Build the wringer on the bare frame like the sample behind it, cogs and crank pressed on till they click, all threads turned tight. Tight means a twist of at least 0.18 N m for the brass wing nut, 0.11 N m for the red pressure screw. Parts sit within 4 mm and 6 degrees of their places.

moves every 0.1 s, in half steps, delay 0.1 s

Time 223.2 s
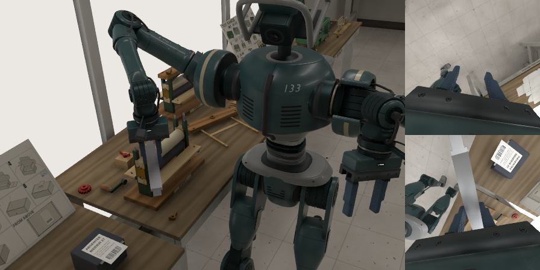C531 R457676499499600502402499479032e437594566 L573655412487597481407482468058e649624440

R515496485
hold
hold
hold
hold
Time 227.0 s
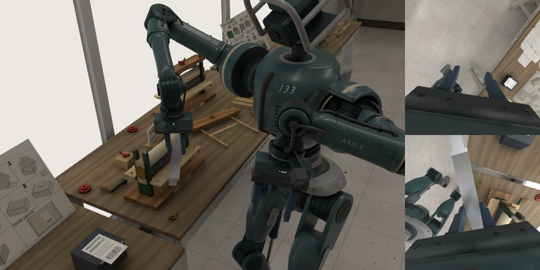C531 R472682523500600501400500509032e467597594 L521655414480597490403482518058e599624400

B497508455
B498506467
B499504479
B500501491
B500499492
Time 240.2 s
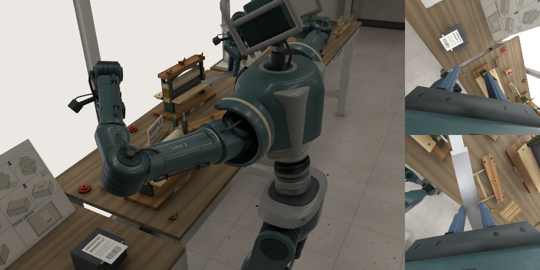C531 R523672645486598510459485590032e605632637 L426655494481597513468482593058e454624418

hold
R502498500
R504498503500502500500
R505498505
R509500508500504500500
R512500511500506500500
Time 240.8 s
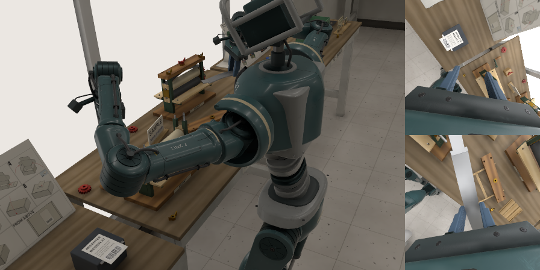C531 R524672646486599510460485591032e605633636 L426655494481597513468482593058e454624418

R512500511500506500500
R512502511500506500500
R510504510500508500500
R508504510500508500500e505512497
R507506507e502510498
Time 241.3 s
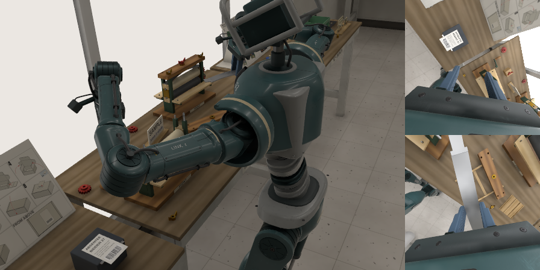C531 R527673649487599511467485593032e607637636 L426655494481597513468482593058e454624418

R501506506502504500500e500504500
R497506504e498496502
R496504501e496492501
R494502499e493488503
R488502498e465578511 Le500500502
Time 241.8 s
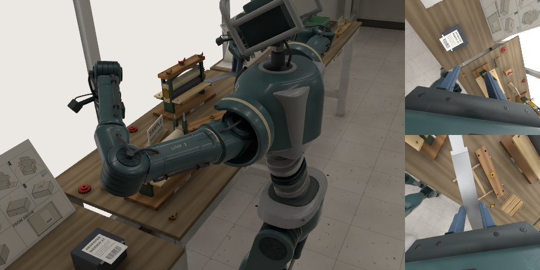C531 R527674650487598512469484594032e607636636 L426655494481597513468482593058e454624418

R480502496500498500500e452604515
R460502488500492500500e428606522
R439496479500486500500e413584527
R427486477502482498500e406558530
R429480477504482499500e413534527
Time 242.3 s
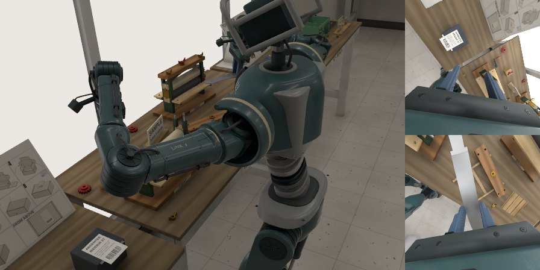C531 R525676650487599511470486594032e599651638 L426655494481597513468482593058e454624418

R440478482504484501500e431512521
R466482489502490502500e461498510
R481488492500494502500e478496506
R483488492e478494506
R485490495500498500500e485496505
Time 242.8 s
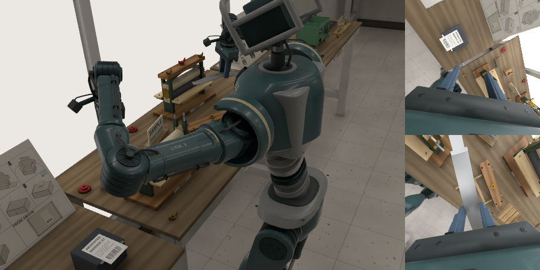C531 R514673647486598511460485591032e587653641 L426655494481597513468482593058e454624418

R491494496500498500500e491498502
hold
R500496500
hold
hold
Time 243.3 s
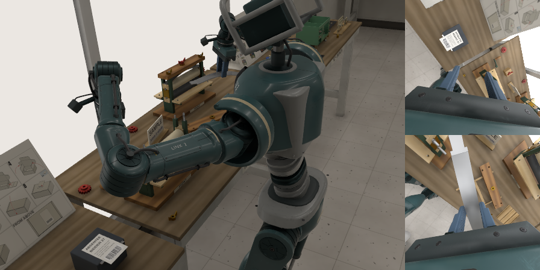C531 R512672646486598510460485590032e586652642 L426655494481597513468482593058e454624418

hold
R486498477500494500500e487496503
R470498449500490498500e468490508
R454498423499486496500e443482511
R442498404499484494500e426478512
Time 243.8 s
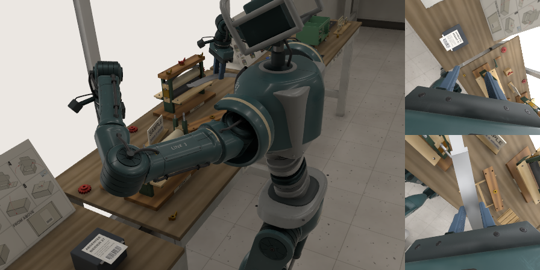C531 R506672636487599509453486587032e579650643 L426655494481597513468482593058e454624418

R436498395499482496500e411472506
R436498393499480496500e408462502
R438498393499480496500e405450495
R436496393499480496500e402442488
R434496393498480498500e402442478 Le500502500
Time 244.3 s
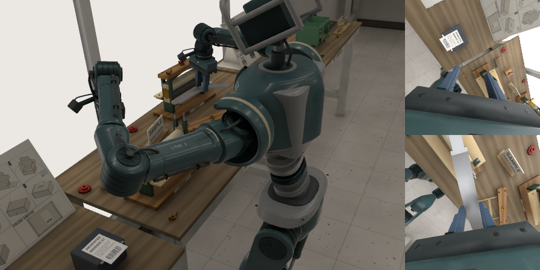C531 R488672607491599507437489577032e553639642 L426655494481597513468482593058e454624418

R434498395498482502500e400466467
R432498392497482504500e397482457
R434502395497480504500
R434510393498480502500
R436520395498480498500
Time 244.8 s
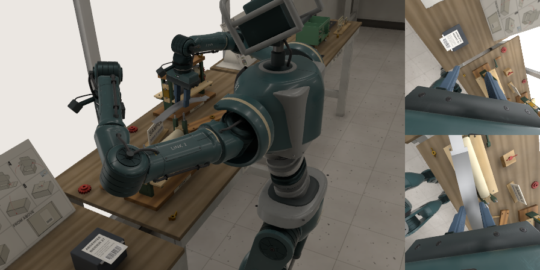C531 R470673577489599503424490565032e525633630 L426655494481597513468482593058e454624418

R439530398498480491500
R442534404496482489500
R454530423498486491500
R470522447497490493500
R484512470497494495500
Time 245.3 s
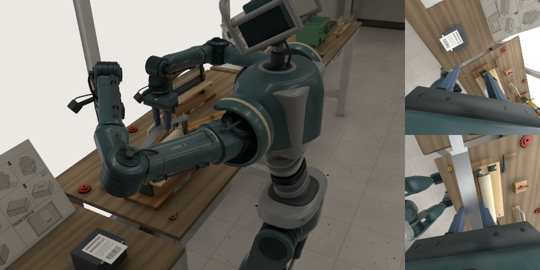C531 R457681554498600501415498553032e506636610 L426655494481597513468482593058e454624418

R491506486
hold
hold
hold
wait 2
R497498526
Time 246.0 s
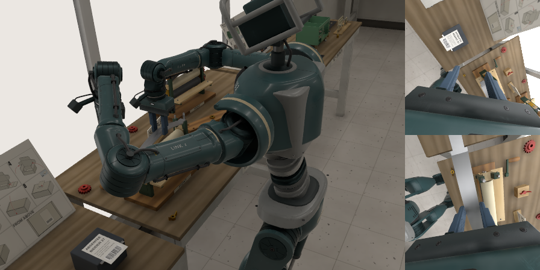C531 R455682552499600500414499552032e505637609 L426655494481597513468482593058e454624418

R496498552
R494500570
R492502578500498498500
R490502580
R492506572
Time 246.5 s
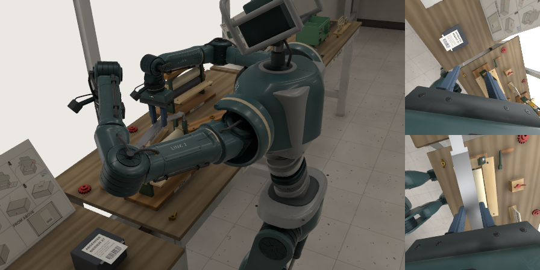C531 R453683571500600500414500551032e512637617 L426655494481597513468482593058e454624418

R495520546
R499536516
R500540502
R500538500
R500528500
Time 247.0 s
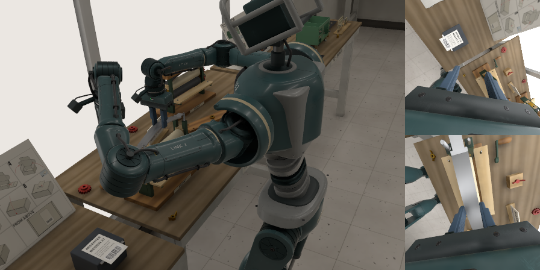C531 R453691577500600500414500551032e514642620 L426655494481597513468482593058e454624418

R502518500
R500512500
R500508498
R500504498
R500502500
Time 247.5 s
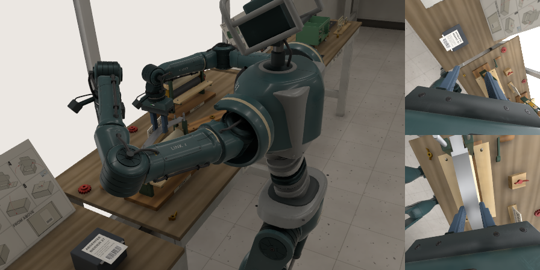C531 R453695577500600501414499551032e514643620 L426655494481597513468482593058e454624418

hold
hold
R500512500
R500524500
R500526500
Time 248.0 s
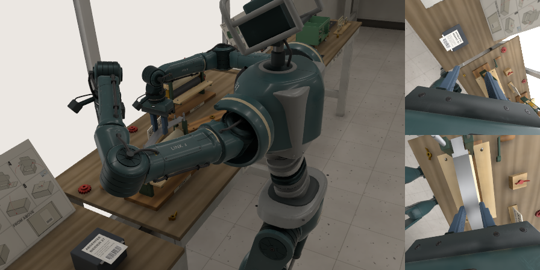C531 R453698577500600501414500551032e514645620 L426655494481597513468482593058e454624418

R500524500
R500528500
R500530500
R500532500
hold
hold
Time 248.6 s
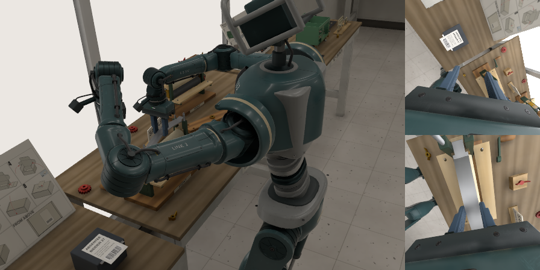C531 R453698577499600500414499551032e514645620 L426655494481597513468481593058e454624418

R500524500
R500518500
R500510500
R500504500
R500500500
R500498500
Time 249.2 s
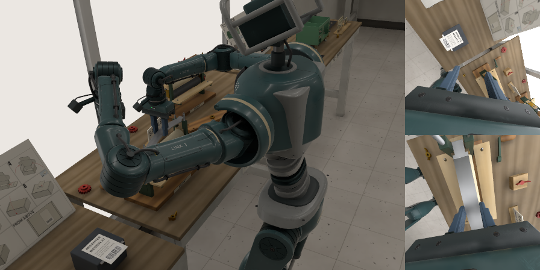C531 R453698577499600500414499551032e514645620 L426655494481597513468482593058e454624418

hold
hold
R500496500
R498494498
R497494495
R497496495
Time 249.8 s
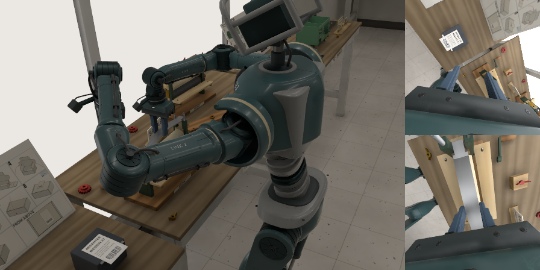C531 R453697577500600500414500551032e514644619 L426655494481597513468482593058e454624418

R498498498500500502500
R498502500497500504500
R500506500495500503500
R502508500493500505500
R502510500491500504500
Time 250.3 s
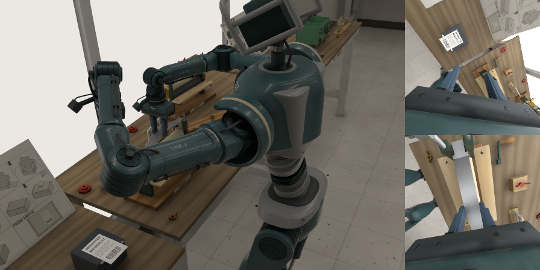C531 R452698576497600497414499551032e516646621 L426655494481597513468482593058e454624418

R502510502491500504500
R502510502493500505500
R500508500493500505500
R500508500495500503500
R500506500
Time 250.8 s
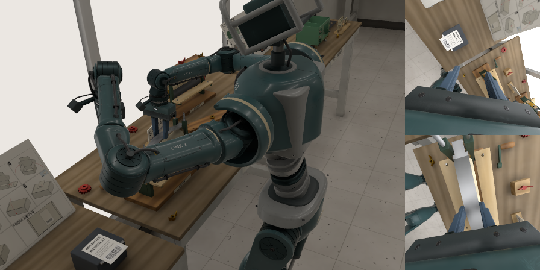C531 R452701577493599490414499551032e519649623 L426655494481597513468482593058e454624418

R500504500
hold
hold
hold
R502500500500500500514
hold
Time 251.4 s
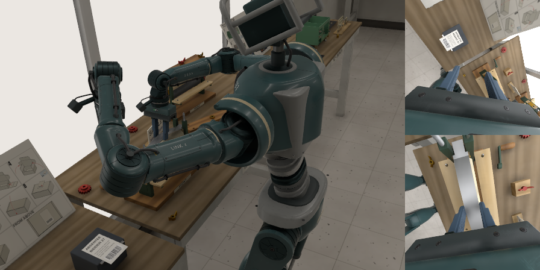C531 R452702577492599490414499551032e519649624 L426655494481597513468482593058e454624418

R500500500
hold
R500488500
R500468500
R500456500
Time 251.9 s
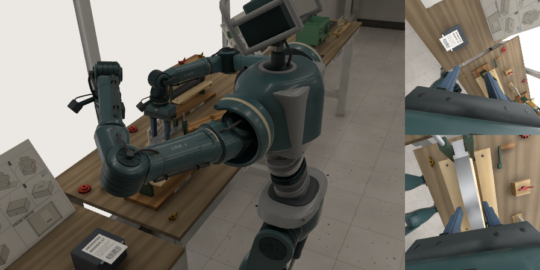C531 R452700577492599489414499551046e519648624 L426655494481597513468482593058e454624418

R500456500
R500468500
R500486500
hold
hold
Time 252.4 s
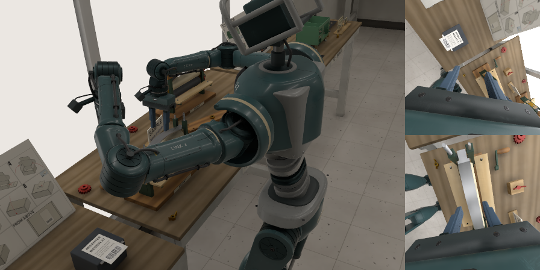C531 R452692577492599490414499551046e519644624 L426655494481597513468482593058e454624418

R507488524500502498532
R516474550500506498500
R523460578502510498500
R529454598503512496500
R533458609503512496500
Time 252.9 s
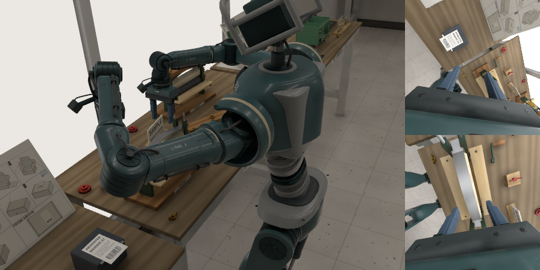C531 R456685590493599491417499556071e527640631 L426655494481597513468482593058e454624418

R534470615505514497500
R534482621505516495500
R534494621503514495500
R536500624503514496500
R536504622505516497500
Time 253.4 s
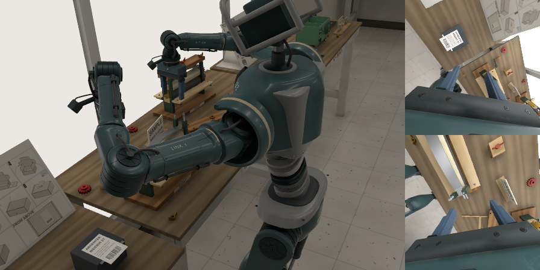C531 R466680622496600495425501566078e542638639 L426655494481597513468481593058e454624418

R535518619505516497500
R531538608505514497500
R526570591505510497500
R520594571504508499500
R518610563502508498500
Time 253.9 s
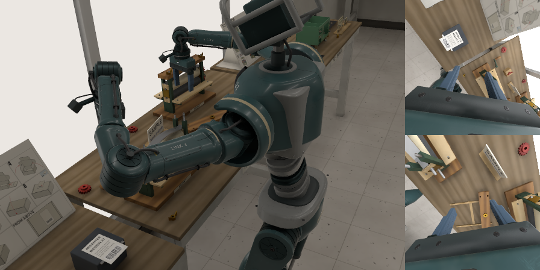C531 R474691651499600499434500575078e549643641 L426655494481597513468481593058e454624418

R517610557502508498500
R516610552502506500500
R514606550504506501500
R512586541
R507558528502504500500
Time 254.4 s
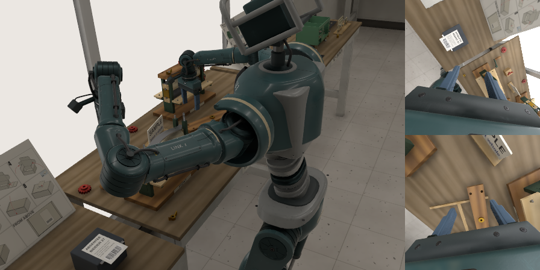C531 R479721666500600501439500579078e548653639 L426655494481597513468482593058e454624418

R503534517
R501516506
R502506502
hold
hold
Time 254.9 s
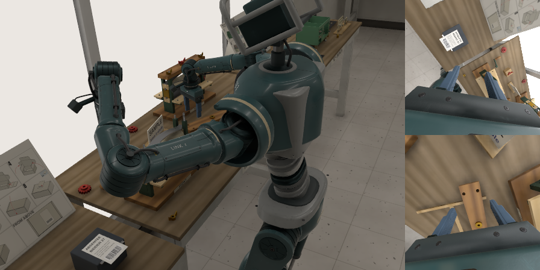C531 R480728670500600501440499580078e547656638 L426655494481597513468482593058e454624418

hold
hold
R516506513
R536516526
R550524535
R557526540
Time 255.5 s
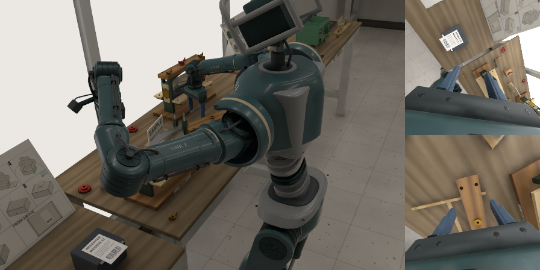C531 R487731674500600501440499580078e551656639 L426655494481597513468482593058e454624418

R558526545500500498500
R559528543
R548528534
R536528526
R518530514
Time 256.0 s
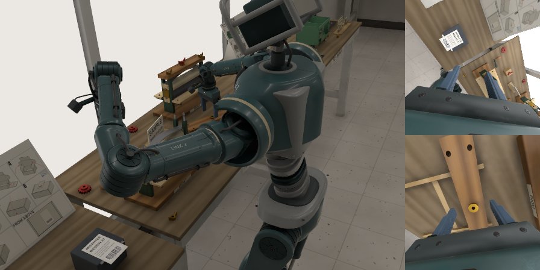C531 R501738685501600501440500580078e556659640 L426655494481597513468482593058e454624418

R507530506
R502530500
R500528500
R500520500
R500512500500500500460
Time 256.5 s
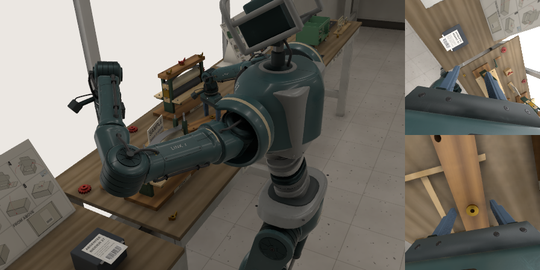C531 R502746685501600501440500580078e553663638 L426655494481597513468482593058e454624418

R500504500500500500460
R500500500500500500460
R500500502500500500460
R500500502500500500490
R500500500500500500490
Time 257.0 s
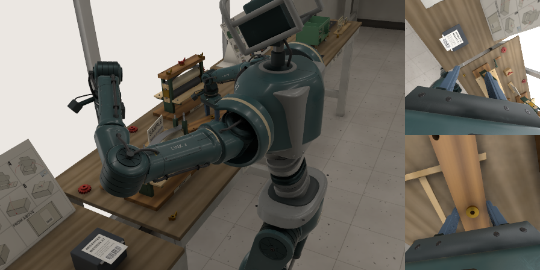C531 R502747685501600501440500580060e552663638 L426655494481597513468482593058e454624418

R500496500500500500490
R500482500
R498466500
R500462500
R500464500
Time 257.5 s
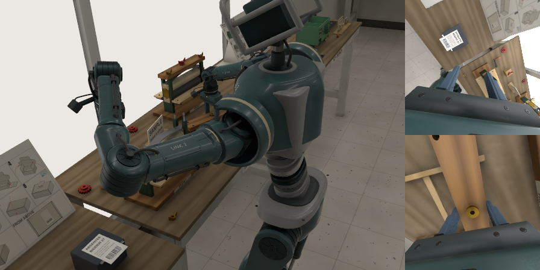C531 R502741685501600501440500580060e555660639 L426655494481597513468482593058e454624418

R500478500
hold
hold
R500498500
R498494498
R495472485
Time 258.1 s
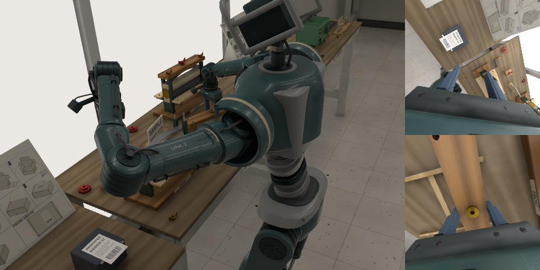C531 R502738685501600501440500580060e556659640 L426655494481597513468482593058e454624418

R491446472500498500500
R486420456500496500500
R483400443500496500500
R480390437500494500500e533452511
R481386435498494500500
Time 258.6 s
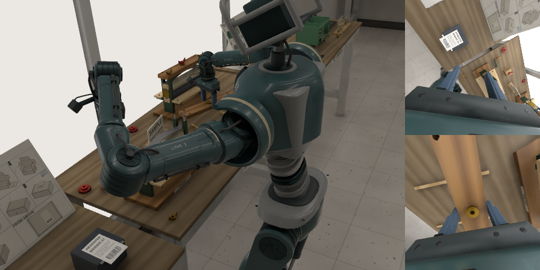C531 R498716673501600502437499578060e566649643 L426655494481597513468482593058e454624418

R481386433498494500500
R479388434498494500500
R478394428498494500500
R474402419498494500500
R469420404500492500500
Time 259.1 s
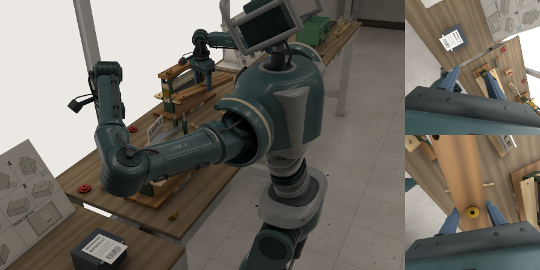C531 R492687653501600502433499575060e565640644 L426655494481597513468482593058e454624418

R465444391500490500500
R463470382500490500500
R462488378498490500500e446490493
R462498374498488500500
R462498374498490500500
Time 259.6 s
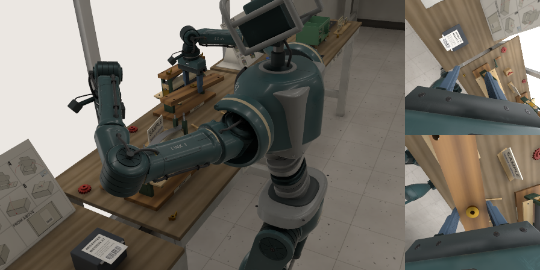C531 R482679621500600502426499568060e552637642 L426655494481597513468482593058e454624418

R462500374500490500500
R462500376500490502500
R462502376498488502500
R462504376498488500500
R464508378500490500500
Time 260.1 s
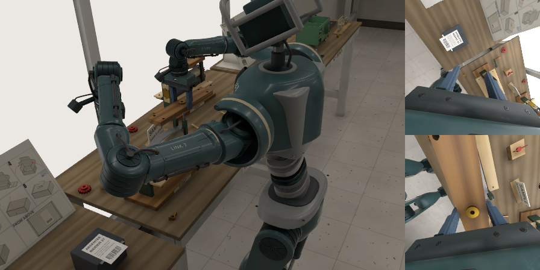C531 R471680587500600501420499560060e529638632 L426655494481597513468482593058e454624418

R462512376500490500500
R464516378500490500500
R464520385500490502500
R472516405498492502500
R481510433498494502500
